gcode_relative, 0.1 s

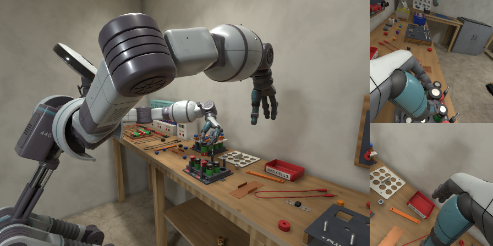R 583 -637 312, 0 0 -100, 100 0 0, 119, tips 21 -14 152, 30 130 154, 6 130 155. L 582 -349 150, -71 3 -71, 4 100 1, 12, tips 23 -37 153, 24 -82 154, 9 -56 78. Base. Camera -193 -966 464, 70 69 -20, 70 -72 -3

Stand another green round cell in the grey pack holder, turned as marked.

T2 G91 G1 X0.1 Y-1.3 Z-13.7 A-0.2 B-0.6 C0.5 S0.0
